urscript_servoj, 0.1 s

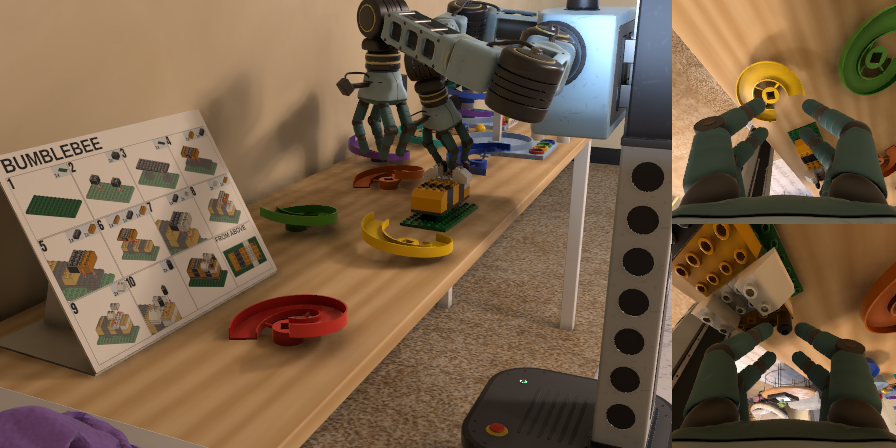R joints 97 -7 -101 92 -70 96 -51, 287 53 105, -19 -32 -93, 84 -54 2, 21, tips 19 -19 131, 19 19 131, -19 17 131, -19 -17 131. L joints 105 103 -88 131 -81 105 0, 307 390 190, -1 -1 -100, 87 -50 0, 37, tips 18 27 131, 19 -27 131, -19 -26 131, -19 26 131. Torso joints 570. Base. Camera -232 1697 492, 41 -86 -30, -90 -43 0
servoj([1.6992, -0.1140, -1.7552, 1.6117, -1.2183, 1.6730, -0.8825]) # right
rq_move(206) # right
set_thumb([0.019, -0.019, 0.131]) # right
set_index([0.019, 0.019, 0.131]) # right
set_middle([-0.019, 0.017, 0.131]) # right
set_ring([-0.019, -0.017, 0.131]) # right
servoj([1.8376, 1.7963, -1.5387, 2.2934, -1.4135, 1.8298, -0.0044]) # left
rq_move(170) # left
set_thumb([0.018, 0.027, 0.131]) # left
set_index([0.019, -0.027, 0.131]) # left
set_middle([-0.019, -0.026, 0.131]) # left
set_ring([-0.019, 0.026, 0.131]) # left
set_torso([0.570])
set_base([0.000, 0.000, 0.0000])

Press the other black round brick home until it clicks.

servoj([1.7176, -0.1073, -1.7328, 1.6157, -1.2006, 1.6931, -0.8808]) # right
rq_move(207) # right
set_middle([-0.019, 0.018, 0.131]) # right
set_ring([-0.019, -0.019, 0.131]) # right
rq_move(171) # left
set_thumb([0.018, 0.026, 0.131]) # left
set_index([0.019, -0.026, 0.131]) # left
